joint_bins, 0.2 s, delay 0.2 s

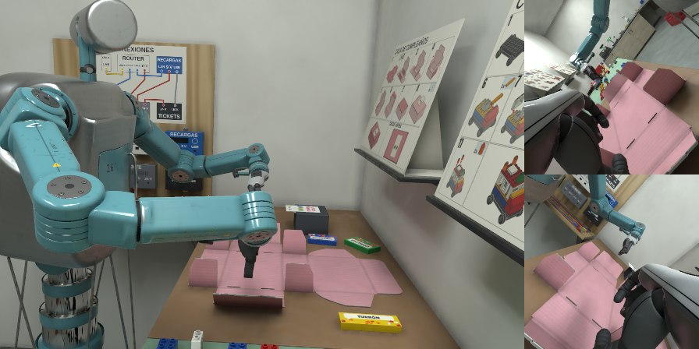R joints 61 51 -58 81 121 -68 -77, 498 -207 103, 1 32 -95, 0 95 32, 27, tips 16 17 107, 16 76 108, 6 44 75. L joints 39 38 -20 88 95 -82 -77, 499 207 98, 17 -32 -93, 6 95 -31, 27, tips 16 -17 107, 16 -76 107, 6 -44 74. Torso joints 291. Base. Camera 532 -1022 450, -2 98 -19, 100 3 4

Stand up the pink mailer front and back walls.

128 128 128 128 128 128 128 72 128 128 128 128 128 128 128 128 128 128 128 128 129 128 128 129 73 128 128 128 128 128 128 128 128 128 128 128 128 128
